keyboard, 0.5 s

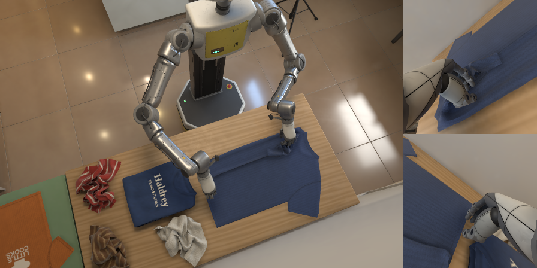R 48 1547 241, 0 100 -1, 33 -1 -94, 26, tips 15 30 134, 25 72 136, 6 72 136, -11 72 131. L 478 1632 538, 0 100 1, -33 -1 94, 17, tips 16 -34 134, 26 -67 136, 6 -66 135, -11 -66 131. Base. Camera 2459, 0 94 33, 100 0 0

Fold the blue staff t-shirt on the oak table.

R> x1 L> d13 f1 s40 x5 thumb 1 -3 -1 index -1 2 -1 middle 1 0 0 ring 0 2 0
